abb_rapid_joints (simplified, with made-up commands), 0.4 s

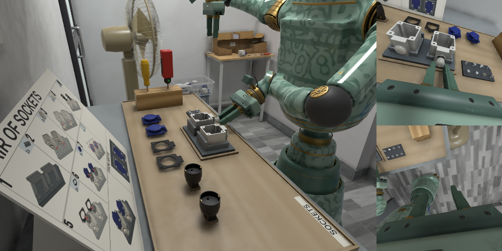R joints 142 71 -109 128 -109 124 -167, 347 -309 1121, 0 0 -100, 0 -100 0, 54. L joints 68 18 -103 120 41 -127 147, 451 28 888, 86 -1 -50, -1 -100 1, 19. Torso joints 308. Base. Camera 779 697 1236, -27 -85 -44, -95 31 -2
T_ROB_R: MoveAbsJ [142.0,71.4,-108.5,128.0,-108.6,124.4,-167.1], v10, fine, tool0;
T_ROB_R: g_MoveTo 53.9;
T_ROB_L: MoveAbsJ [67.7,18.1,-103.0,120.4,40.8,-127.5,147.2], v10, fine, tool0;
T_ROB_L: g_MoveTo 18.8;
Set_torso [308.2];
Set_base [0.0,0.0,0.0];

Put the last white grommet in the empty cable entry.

T_ROB_L: MoveAbsJ [68.7,18.1,-103.3,119.2,40.2,-125.2,146.2], v20, fine, tool0;
T_ROB_L: g_MoveTo 13.1;
Set_base [0.2,0.0,0.0];
